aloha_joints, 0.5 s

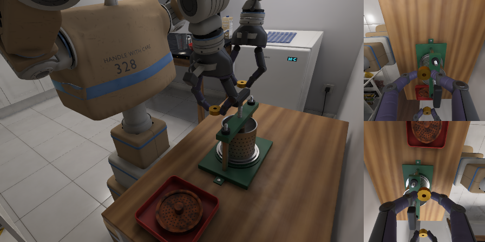R joints 126 8 -110 79 -71 39 -14, 429 -86 208, -1 18 -98, -100 1 2, 23, tips 0 -21 145, 0 19 146. L joints 126 7 -110 79 -70 40 -14, 429 78 209, -2 -18 -98, 100 -1 -1, 23, tips 0 20 145, 0 -20 146. Torso joints 456. Base. Camera 640 -469 459, -53 65 -54, 80 59 -9
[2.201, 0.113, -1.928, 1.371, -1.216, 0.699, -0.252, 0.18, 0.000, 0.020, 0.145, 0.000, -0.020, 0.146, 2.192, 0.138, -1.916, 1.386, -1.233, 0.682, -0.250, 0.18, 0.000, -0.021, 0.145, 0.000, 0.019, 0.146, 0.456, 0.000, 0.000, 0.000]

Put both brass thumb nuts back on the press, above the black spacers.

[2.156, 0.040, -2.017, 1.201, -1.187, 0.731, -0.351, 0.06, 0.000, 0.004, 0.140, 0.000, 0.003, 0.137, 2.148, 0.069, -2.000, 1.222, -1.205, 0.707, -0.348, 0.07, 0.000, -0.006, 0.140, 0.000, -0.004, 0.137, 0.456, 0.000, 0.000, 0.000]
